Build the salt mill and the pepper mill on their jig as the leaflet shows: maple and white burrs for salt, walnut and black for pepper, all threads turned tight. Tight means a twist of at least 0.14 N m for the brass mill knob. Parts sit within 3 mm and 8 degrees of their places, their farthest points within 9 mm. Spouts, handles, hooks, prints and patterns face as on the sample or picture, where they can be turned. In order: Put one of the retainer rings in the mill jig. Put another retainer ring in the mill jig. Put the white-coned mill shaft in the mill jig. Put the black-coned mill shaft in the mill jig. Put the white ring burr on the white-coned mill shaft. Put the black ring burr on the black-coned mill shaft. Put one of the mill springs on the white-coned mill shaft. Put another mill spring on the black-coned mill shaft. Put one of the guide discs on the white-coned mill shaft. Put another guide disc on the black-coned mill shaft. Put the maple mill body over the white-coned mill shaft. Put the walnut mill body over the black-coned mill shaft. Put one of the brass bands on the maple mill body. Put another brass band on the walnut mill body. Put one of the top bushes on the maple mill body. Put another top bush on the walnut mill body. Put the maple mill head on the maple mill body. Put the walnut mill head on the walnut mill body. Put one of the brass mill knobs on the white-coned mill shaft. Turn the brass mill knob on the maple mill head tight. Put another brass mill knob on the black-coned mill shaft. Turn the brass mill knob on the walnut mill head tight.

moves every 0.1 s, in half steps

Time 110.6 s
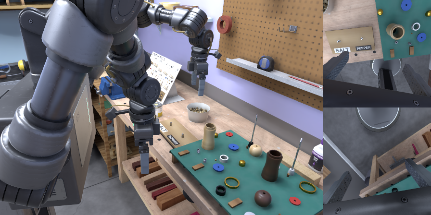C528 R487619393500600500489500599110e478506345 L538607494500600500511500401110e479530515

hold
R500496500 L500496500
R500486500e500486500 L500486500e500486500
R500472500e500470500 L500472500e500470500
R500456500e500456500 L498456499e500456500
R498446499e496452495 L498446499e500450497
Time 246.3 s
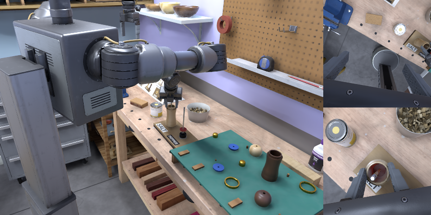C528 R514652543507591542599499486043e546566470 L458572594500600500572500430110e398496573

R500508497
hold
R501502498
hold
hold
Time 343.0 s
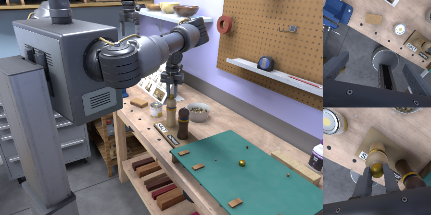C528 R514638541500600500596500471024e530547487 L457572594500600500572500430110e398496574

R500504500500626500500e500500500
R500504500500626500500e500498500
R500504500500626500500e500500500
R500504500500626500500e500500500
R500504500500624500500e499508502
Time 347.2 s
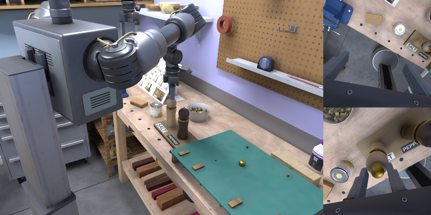C528 R514638541500600500524500403037e525537488 L458572594500600500572500430110e398496574

R500500500500384500500e500500500
R498498499500382500500e503502500
R500500497500382500500
R500500500500382500500e500500500
R500498500500384500500e500502500
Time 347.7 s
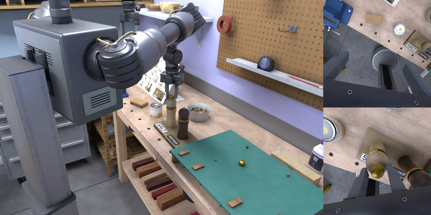C528 R514638541500600500594500466037e525536488 L457572594500600500572500430110e398496574

R500500500500384500500e501500498
R500498500500384500500e501498498
R500500500500382500500e500500500
R500500500500382500500e504504498
R500500500500382500500e500500500
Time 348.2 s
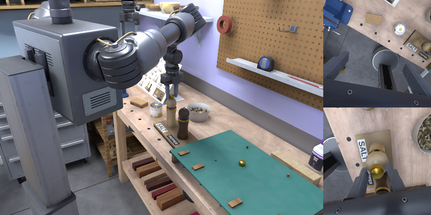C528 R514638541500600500581500559037e525536488 L457572594500600500572500430110e398496574

R500500500500382500500e500500500
R500500500500384500500e500500500
R498498499500382500500e500498500
R498498499500384500500
R500500497500382500500
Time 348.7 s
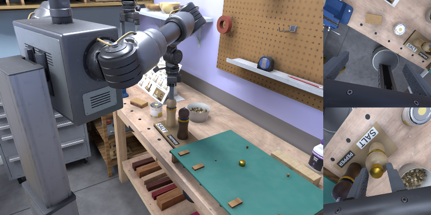C528 R513638541500600500496500600037e525536488 L458572594500600500572500430110e398496574

R500500500500390500500
R502498501500426500500
R500498500500468500500
R501500498500494500500
hold
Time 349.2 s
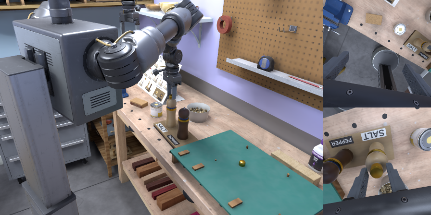C528 R514638541500600500455500589037e522532489 L457572594500600500572500430110e398496574

hold
hold
R498500499500500500463
hold
hold
hold
